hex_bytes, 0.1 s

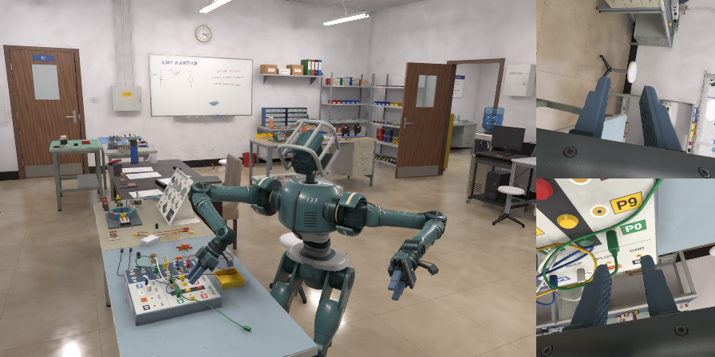R -273 725 1381, -61 74 -29, 41 -2 -91, 30. L 401 613 1112, -52 36 -78, -40 -90 -14, 30. Base. Camera 846, 1 23 97, 100 -2 0

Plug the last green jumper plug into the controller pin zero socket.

81C8B474F7FC924865BAC800800800800800800BAB800800800
